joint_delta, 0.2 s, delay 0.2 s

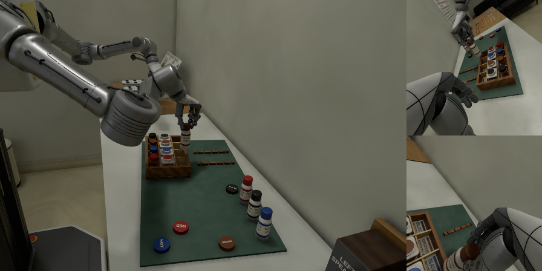R joints 50 46 -67 116 31 -68 60, 617 -93 199, 0 0 -100, 92 39 0, 23, tips 15 29 134, 26 70 136, 6 68 135, -11 47 60. L joints 24 56 -19 110 84 -75 -34, 573 310 211, 0 0 -100, -34 94 0, 60, tips 12 -13 134, 26 -89 136, 7 -89 135, -11 -44 71. Torso joints 819. Base. Camera 310 -1050 636, 33 84 -43, 94 -34 7

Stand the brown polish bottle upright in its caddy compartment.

R523383466444456458538485t500514496i498491497m500496498r500499500 L499500500501500501500501t500500500i500500500m500500500r500500500 B500500500
